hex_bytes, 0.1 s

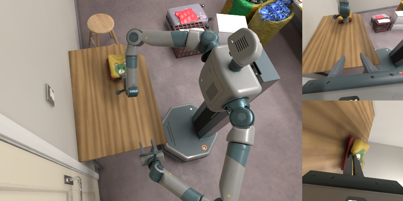R -115 1326 816, -32 54 78, -21 -84 49, 5. L 70 1240 290, -18 66 73, 97 0 24, 60. Base. Camera 1387, 7 90 42, 100 -8 0

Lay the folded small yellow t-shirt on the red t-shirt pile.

7FC8057FF800800800D8A800800800800800800885800800800
